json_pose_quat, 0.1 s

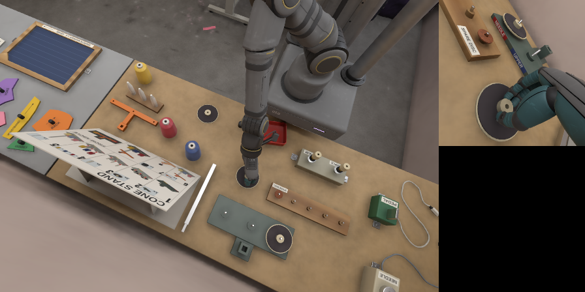R 402 -45 17, 0 0 -100, 92 39 0, 19, tips 13 23 104, 18 55 105, 3 54 105. Base. Camera 620 -101 761, -35 -10 -93, -40 91 5
{"arm": {"position": [0.402, -0.045, 0.017], "rotation": [0.002, 0.554, 0.833, 0.000], "gripper": 0.019, "thumb": [0.013, 0.023, 0.104], "index": [0.018, 0.055, 0.105], "middle": [0.003, 0.054, 0.105]}, "base": [0.000, 0.000, 0.000]}

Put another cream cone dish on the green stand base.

{"arm": {"position": [0.404, -0.045, 0.026], "rotation": [0.002, 0.554, 0.832, 0.000], "gripper": 0.003, "thumb": [0.014, 0.031, 0.102], "index": [0.017, 0.049, 0.103], "middle": [0.003, 0.052, 0.104]}}
